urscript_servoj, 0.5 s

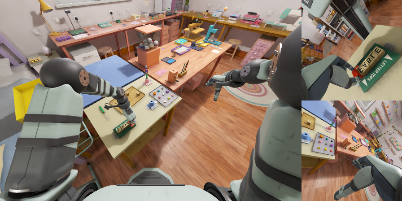R joints 159 -16 -42 118 -44 -12 -3, 478 -295 270, 0 0 -100, 100 0 0, 81, tips 13 -10 103, 18 89 104, 3 90 105, -11 90 102. L joints 125 -2 -1 94 -34 -48 -115, 439 130 46, 10 8 -99, 73 68 13, 10, tips 13 -23 104, 13 -54 105, 6 -37 53, -8 -35 47. Torso joints 688. Camera 132 0 617, 64 0 -77, 0 -100 0
servoj([2.7829, -0.2843, -0.7390, 2.0634, -0.7675, -0.2059, -0.0598]) # right
rq_move(0) # right
set_thumb([0.013, -0.010, 0.103]) # right
set_index([0.018, 0.089, 0.104]) # right
set_middle([0.003, 0.090, 0.105]) # right
set_ring([-0.011, 0.090, 0.102]) # right
servoj([2.1750, -0.0277, -0.0259, 1.6408, -0.5938, -0.8328, -2.0081]) # left
rq_move(223) # left
set_thumb([0.013, -0.023, 0.104]) # left
set_index([0.013, -0.054, 0.105]) # left
set_middle([0.006, -0.037, 0.053]) # left
set_ring([-0.008, -0.035, 0.047]) # left
set_torso([0.688])

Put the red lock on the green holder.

servoj([2.7833, -0.2838, -0.7396, 2.0640, -0.7678, -0.2058, -0.0607]) # right
servoj([2.0865, 0.0511, 0.0040, 1.5463, -0.6348, -0.9260, -1.9953]) # left
rq_move(255) # left
set_thumb([0.013, -0.032, 0.102]) # left
set_index([0.014, -0.045, 0.103]) # left
set_ring([-0.008, -0.036, 0.047]) # left
